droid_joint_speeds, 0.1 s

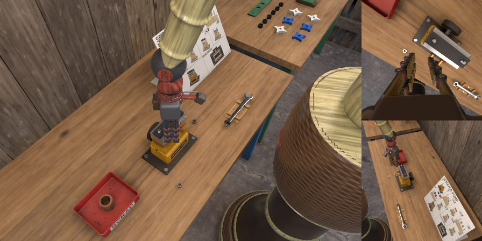R joints -7 24 40 96 0 19 -10, 522 58 214, 0 0 -100, 30 -95 0, 29. Torso joints 455. Camera 354 503 902, 18 -58 -80, -96 -29 0

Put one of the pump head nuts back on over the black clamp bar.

[-0.24, 0.17, 0.11, -0.04, 0.04, -0.26, 1.80, 0.80, 0.000]
